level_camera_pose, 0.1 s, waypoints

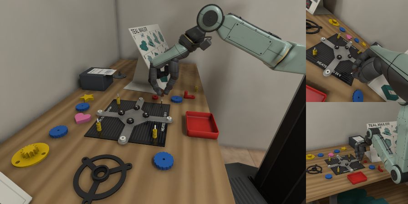R 40 239 531, 0 100 0, -99 0 16, 3, tips 20 45 148, 31 67 150, 9 66 150, -13 50 68. Camera 317, 1 48 88, 100 -2 0
R510560383500600500401500516003t500500500i500500500m500500500r500500500

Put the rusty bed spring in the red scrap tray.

R510560383501600500401501516000t500506498i499498499m500496499r500499501
